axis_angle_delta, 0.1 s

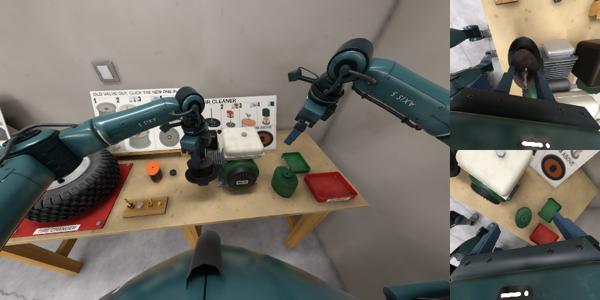R 486 -264 328, 33 5 -94, 74 -63 22, 110. L 486 48 219, 1 0 -100, 95 -33 1, 42. Base. Head -5 42. Camera 113 -7 591, 74 -7 -67, -9 -100 0

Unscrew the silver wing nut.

right position: 0.0 0.0 0.0
left rotation: 0.02 0.00 -1.00 30.5
base: 0.0 0.0 0.0
